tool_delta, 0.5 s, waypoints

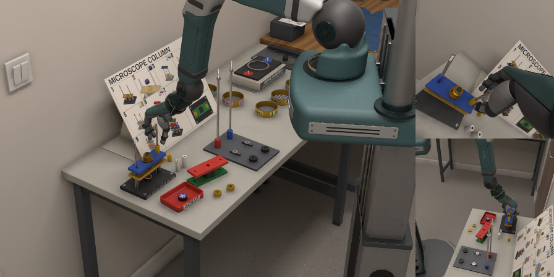R -152 1081 1748, -3 100 3, -76 -4 65, 28, tips 15 25 124, 24 68 125, 6 68 125. Base. Camera 1220, 0 53 85, 100 0 0

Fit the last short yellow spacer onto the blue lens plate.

R486506432501500503499t500501500i500499500m500499500 B500500500
